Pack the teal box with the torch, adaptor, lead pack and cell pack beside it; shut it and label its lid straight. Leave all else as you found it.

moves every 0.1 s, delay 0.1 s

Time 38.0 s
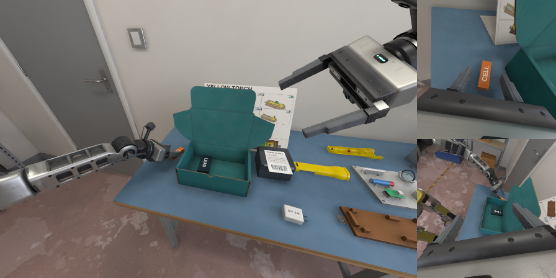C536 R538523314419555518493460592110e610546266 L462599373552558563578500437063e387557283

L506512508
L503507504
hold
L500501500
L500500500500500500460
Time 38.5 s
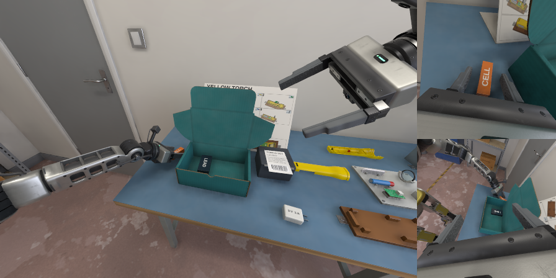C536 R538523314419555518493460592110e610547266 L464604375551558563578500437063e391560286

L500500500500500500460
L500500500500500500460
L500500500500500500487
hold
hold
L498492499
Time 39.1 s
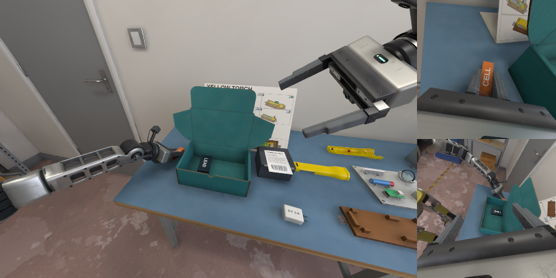C536 R538523314419555518493460592110e610547266 L464604375552558563578500437023e391560286

L497482497
L497471494500499500500
L498466490499498500500
L502465483497496501500
L506465477496493502500
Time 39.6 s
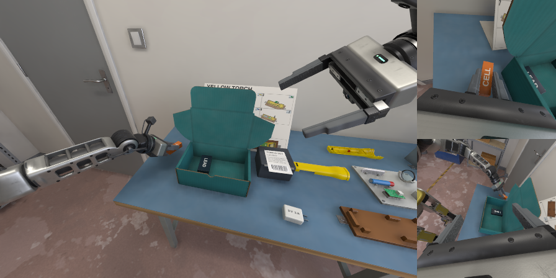C536 R538523314419555518493460592110e610547266 L463591372550559564579499439023e387555284

L509465472494491503500
L513467470493489503500
L519470471493488503500
L526474474493488503500
L535482481493489503500
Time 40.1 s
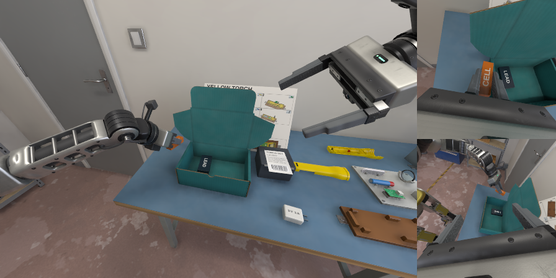C536 R538523314419555518493460592110e610547266 L470573357534568565589498455023e388552287

L543491489494490503500
L547500496495491503500e558509540
L548505500495493503500
L548508503496494502500
L546511504497494502500e551499520
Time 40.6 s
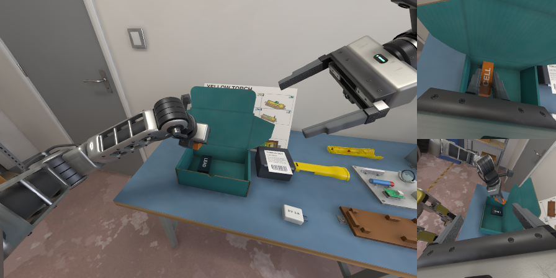C536 R538523314419555518493460592110e610546266 L494571353520576562596499471023e415558307

L537518505497495501500e537495513
L527525506498496501500e524501506
L515525506
L506519505
L501510502
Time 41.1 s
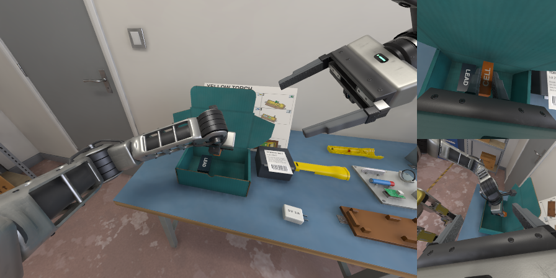C536 R538522314419555518493460592110e610546266 L509581356513579560598500478023e433559313

hold
hold
hold
L500507501
L500516502
L500523503
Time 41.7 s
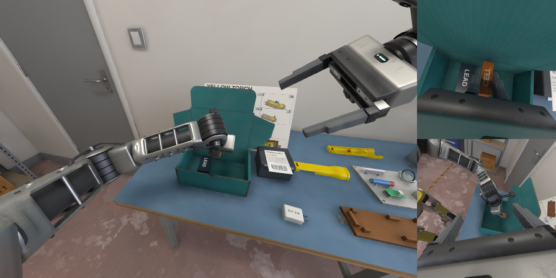C536 R538522314419555518493460592110e610546266 L509584357514579560598500478023e433560312

L500525503
L500523502
L500519501
L500516501
L500515501
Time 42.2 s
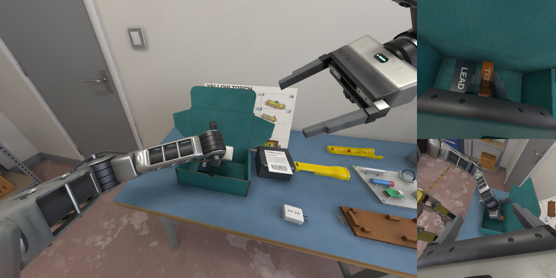C536 R538522314419555518493460592110e610546266 L509597358514579560598500478023e432565309

L501514500
L501511500500500500510
L500509500499500500507
hold
hold
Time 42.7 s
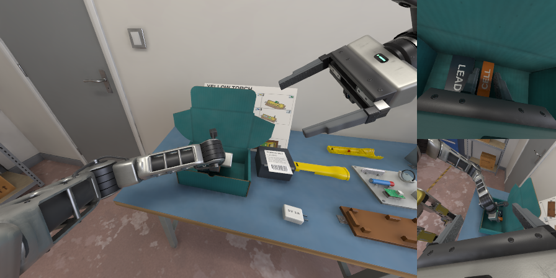C536 R538522314419555518493460592110e610546266 L509603358513579560598500478033e432568308

hold
hold
R504508498499501500500 L500489500
R509518496497503500494 L500477500
R516529494495505501500 L500464498
